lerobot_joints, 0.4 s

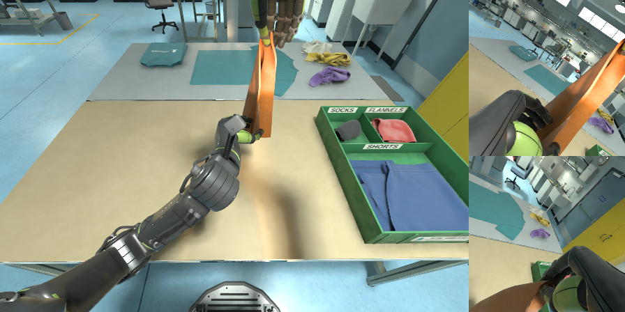R joints 139 9 -116 82 92 -89 94, 541 -68 1280, 14 -10 -99, 83 -53 17, 0, tips 16 48 121, 20 58 126, 4 55 125, -13 50 122, -27 53 109. L joints 30 7 -52 129 -21 -86 117, 469 -47 1108, 59 -73 -34, -77 -63 0, 28, tips 15 -27 124, 21 -69 125, 4 -70 125, -13 -70 121, -28 -73 109. Torso joints 474. Base. Head 0 50. Camera 100 0 1438, 64 0 -77, 0 -100 0
{"right_j1.pos": 138.6, "right_j2.pos": 9.4, "right_j3.pos": -115.8, "right_j4.pos": 82.4, "right_j5.pos": 92.4, "right_j6.pos": -88.5, "right_j7.pos": 94.3, "right_grip.pos": 0, "right_thumb_x.pos": 16.2, "right_thumb_y.pos": 47.8, "right_thumb_z.pos": 121.4, "right_index_x.pos": 19.5, "right_index_y.pos": 58.4, "right_index_z.pos": 126.0, "right_middle_x.pos": 3.6, "right_middle_y.pos": 54.6, "right_middle_z.pos": 124.5, "right_ring_x.pos": -12.8, "right_ring_y.pos": 50.2, "right_ring_z.pos": 121.8, "right_little_x.pos": -27.1, "right_little_y.pos": 52.6, "right_little_z.pos": 109.4, "left_j1.pos": 30.0, "left_j2.pos": 6.8, "left_j3.pos": -51.9, "left_j4.pos": 128.7, "left_j5.pos": -21.2, "left_j6.pos": -85.6, "left_j7.pos": 117.4, "left_grip.pos": 29, "left_thumb_x.pos": 15.1, "left_thumb_y.pos": -26.6, "left_thumb_z.pos": 123.7, "left_index_x.pos": 21.1, "left_index_y.pos": -69.2, "left_index_z.pos": 125.1, "left_middle_x.pos": 3.9, "left_middle_y.pos": -70.5, "left_middle_z.pos": 124.9, "left_ring_x.pos": -12.6, "left_ring_y.pos": -70.2, "left_ring_z.pos": 121.5, "left_little_x.pos": -27.8, "left_little_y.pos": -72.8, "left_little_z.pos": 109.4, "t1.pos": 473.9, "forward.pos": 0.0, "left.pos": 0.0, "turn_left.pos": 0.0, "pan.pos": 0.1, "tilt.pos": 50.0}

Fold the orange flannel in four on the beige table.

{"right_j1.pos": 138.6, "right_j2.pos": 9.4, "right_j3.pos": -115.8, "right_j4.pos": 82.4, "right_j5.pos": 92.4, "right_j6.pos": -88.5, "right_j7.pos": 94.4, "right_grip.pos": 0, "right_thumb_x.pos": 20.1, "right_thumb_y.pos": 74.2, "right_thumb_z.pos": 106.0, "right_index_x.pos": 19.9, "right_index_y.pos": 35.2, "right_index_z.pos": 116.0, "right_middle_x.pos": 4.8, "right_middle_y.pos": 45.8, "right_middle_z.pos": 120.0, "right_ring_x.pos": -12.8, "right_ring_y.pos": 50.2, "right_ring_z.pos": 121.8, "right_little_x.pos": -27.0, "right_little_y.pos": 52.5, "right_little_z.pos": 109.4, "left_j1.pos": 31.1, "left_j2.pos": 4.2, "left_j3.pos": -52.7, "left_j4.pos": 124.7, "left_j5.pos": -22.8, "left_j6.pos": -85.7, "left_j7.pos": 118.2, "left_grip.pos": 31, "left_thumb_x.pos": 15.3, "left_thumb_y.pos": -24.6, "left_thumb_z.pos": 124.1, "left_index_x.pos": 21.1, "left_index_y.pos": -69.0, "left_index_z.pos": 125.0, "left_middle_x.pos": 3.9, "left_middle_y.pos": -70.3, "left_middle_z.pos": 124.7, "left_ring_x.pos": -12.6, "left_ring_y.pos": -70.0, "left_ring_z.pos": 121.5, "left_little_x.pos": -27.8, "left_little_y.pos": -72.6, "left_little_z.pos": 109.4, "t1.pos": 474.6, "forward.pos": 0.0, "left.pos": 0.0, "turn_left.pos": 0.0, "pan.pos": 0.0, "tilt.pos": 50.0}
